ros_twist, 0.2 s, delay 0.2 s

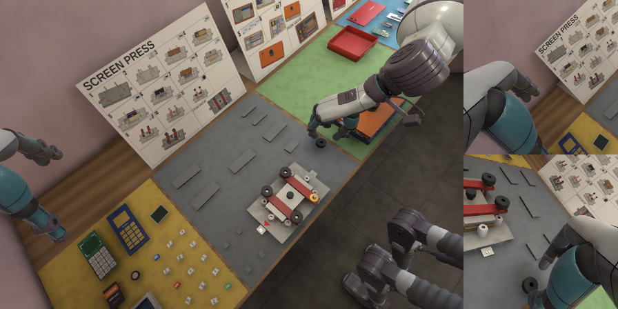R 520 38 60, 0 0 -100, 80 59 0, 22, tips 21 28 153, 22 87 154, 9 54 93. L 704 582 326, 0 0 -100, -95 30 0, 119, tips 21 14 152, 30 -130 154, 6 -130 154. Camera 395 442 648, 41 -26 -88, -68 -72 -10

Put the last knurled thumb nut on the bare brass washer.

right_twist: {linear: {x: 0.005, y: -0.001, z: -0.088}, angular: {x: 0.00, y: 0.00, z: 0.00}}
right_gripper: {position: 0.022}
right_thumb: {thumb_x: 0.000, thumb_y: 0.000, thumb_z: 0.000}
right_index: {index_x: 0.000, index_y: 0.000, index_z: 0.000}
right_middle: {middle_x: 0.000, middle_y: 0.000, middle_z: 0.000}
left_twist: {linear: {x: 0.000, y: 0.000, z: 0.000}, angular: {x: 0.00, y: 0.00, z: 0.00}}
left_gripper: {position: 0.119}
left_thumb: {thumb_x: 0.000, thumb_y: 0.000, thumb_z: 0.000}
left_index: {index_x: 0.000, index_y: 0.000, index_z: 0.000}
left_middle: {middle_x: 0.000, middle_y: 0.000, middle_z: 0.000}
